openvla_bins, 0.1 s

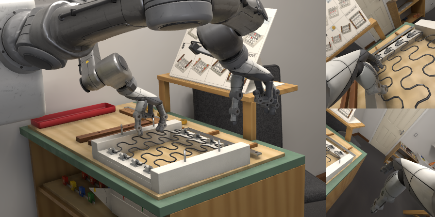R 204 12 1265, 5 96 26, 82 -19 54, 104, tips 9 -10 133, 26 112 135, 7 113 135, -11 43 72. L -38 66 1680, 5 97 23, -81 18 -57, 54, tips 13 -15 134, 26 -85 136, 7 -85 136, -11 -43 71. Base. Camera 592, -5 -96 -26

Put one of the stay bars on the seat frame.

128 128 128 128 128 128 255 128 128 128 128 128 128 128 128 128 128 128 128 143 125 130 128 128 128 86 128 126 128 128 131 128 128 131 128 128 128 128 128 128 128
